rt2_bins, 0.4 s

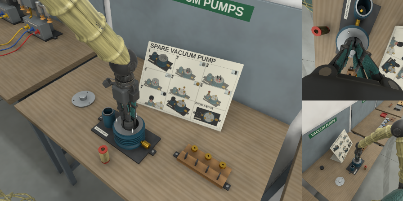R 637 -341 1036, 0 -1 -100, 100 -1 0, 15. Base. Camera 237 -739 1653, 58 42 -70, 60 -80 2

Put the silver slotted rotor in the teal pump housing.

0 127 129 125 128 128 128 254 128 128 128
